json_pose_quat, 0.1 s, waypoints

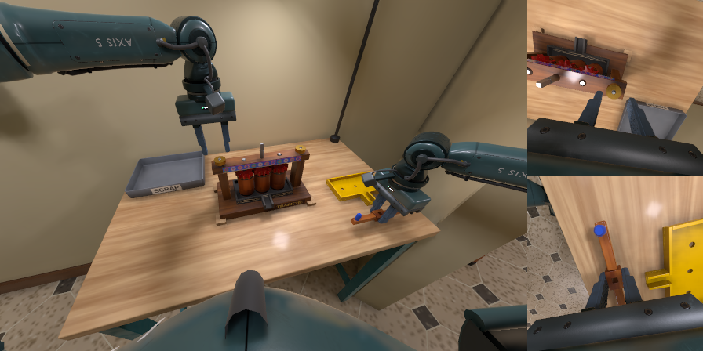R 381 -342 36, 0 1 -100, 98 18 0, 23. L 486 87 202, 0 0 -100, -18 98 0, 42. Base. Head -4 42. Camera 113 -6 438, 74 -5 -67, -7 -100 0
{"right": {"position": [0.381, -0.342, 0.036], "rotation": [0.002, -0.639, -0.769, -0.002], "gripper": 0.023}, "left": {"position": [0.486, 0.087, 0.202], "rotation": [0.002, 0.091, -0.996, 0.001], "gripper": 0.042}, "base": [0.000, 0.000, 0.000], "head": [-0.066, 0.729]}

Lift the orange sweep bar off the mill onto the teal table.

{"right": {"position": [0.381, -0.342, 0.030], "rotation": [0.003, -0.638, -0.770, 0.001], "gripper": 0.013}, "left": {"rotation": [0.002, 0.094, -0.996, 0.000]}, "base": [0.000, 0.000, -0.001], "head": [-0.070, 0.721]}
